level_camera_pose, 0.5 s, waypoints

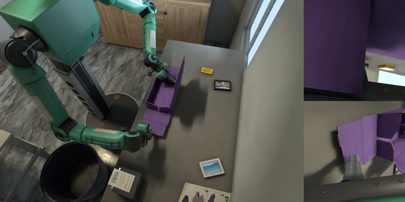R -92 913 367, 28 77 57, 18 -62 76, 0. L 67 951 728, 70 64 -32, 34 9 94, 2. Base. Camera 1812, -7 85 52, 100 9 0
R477728342528577557518438576000 L517738432570564468534509594002 B500500500

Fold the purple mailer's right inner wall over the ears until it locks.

R475742332523571567522429567000 L517739432570564467533512594000
